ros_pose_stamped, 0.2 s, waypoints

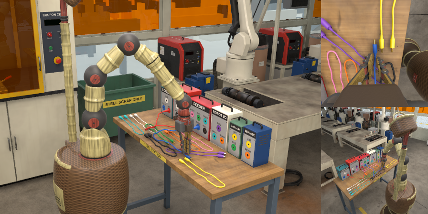R 473 -191 38, 5 -2 -100, -100 -5 -5, 13. Base. Camera -619 -1742 958, 49 81 -34, 86 -51 1
pose: {position: {x: 0.4731, y: -0.1908, z: 0.0377}, orientation: {x: -0.724, y: 0.690, z: -0.024, w: 0.010}}
gripper: {position: 0.0132}
base: {forward: 0.0000, left: 0.0000, turn_left: 0.000}

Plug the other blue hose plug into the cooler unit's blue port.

pose: {position: {x: 0.4747, y: -0.1904, z: 0.0250}, orientation: {x: -0.724, y: 0.690, z: -0.023, w: 0.010}}
